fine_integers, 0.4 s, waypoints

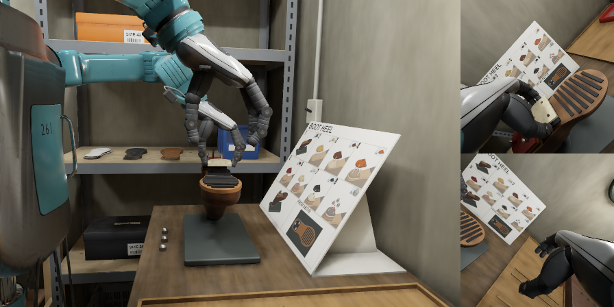R 415 -230 267, 0 0 -100, 100 -10 0, 69, tips 15 5 124, 21 89 126, 4 89 125. L 469 49 181, 0 1 -100, -99 17 0, 49, tips 15 -14 124, 24 -79 125, 7 -78 125. Base. Camera 308 -702 314, 24 96 -15, 97 -24 2
41458,-23006,26706,23278,21080,8,6923,1529,453,12420,2072,8882,12557,372,8869,12542,46943,4873,18143,-20198,24000,58,4898,1526,-1449,12441,2405,-7856,12543,670,-7839,12515,0,0,0

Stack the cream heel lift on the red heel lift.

41459,-23004,26705,23277,21081,8,6926,1582,432,12424,2067,8902,12556,377,8799,12545,46958,6415,20822,-20417,23823,60,3413,1621,-2571,12330,2353,-7247,12495,656,-7314,12416,0,-1,0
